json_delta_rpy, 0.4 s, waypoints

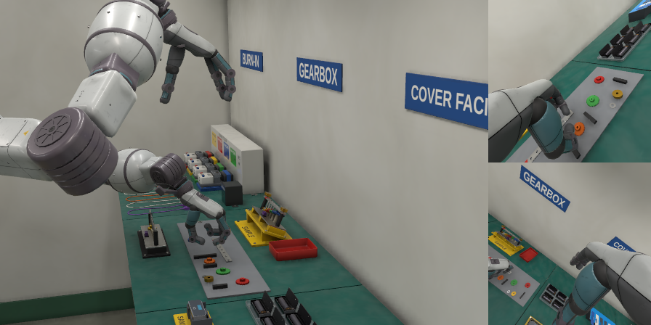R 631 -290 538, 0 0 -100, 100 0 0, 119, tips 21 -14 152, 30 130 154, 6 130 155. L 729 -2 59, 1 -5 -100, -88 47 -3, 10, tips 24 -37 134, 26 -80 136, 9 -54 93. Base. Camera 266 -1655 691, 32 92 -22, 94 -34 -2

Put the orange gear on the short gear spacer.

{"right": {"position": {"x": -0.3, "y": 0.7, "z": 0.2}}, "left": {"position": {"x": 0.1, "y": -2.1, "z": -49.2}, "rotation": {"roll": -0.3, "pitch": -0.2, "yaw": 0.4}, "thumb": {"thumb_x": 0.1, "thumb_y": 0.5, "thumb_z": 0.0}, "index": {"index_x": 0.0, "index_y": 0.0, "index_z": -0.1}, "middle": {"middle_x": 0.0, "middle_y": -0.3, "middle_z": -0.3}}, "base": {"forward": 0.1, "left": 0.1, "turn_left": 0.0}}
